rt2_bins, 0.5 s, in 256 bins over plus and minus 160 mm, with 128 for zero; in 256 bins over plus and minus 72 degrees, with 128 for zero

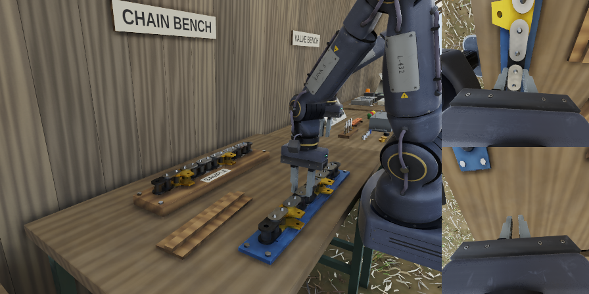R 394 -248 111, 0 0 -100, 100 0 0, 13. L 298 213 63, 0 0 -100, 100 0 0, 30. Base. Camera 33 902 397, 59 -76 -28, -79 -61 -2

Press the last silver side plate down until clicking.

0 128 128 128 128 128 128 225 128 126 138 128 128 128 161 128 128 128
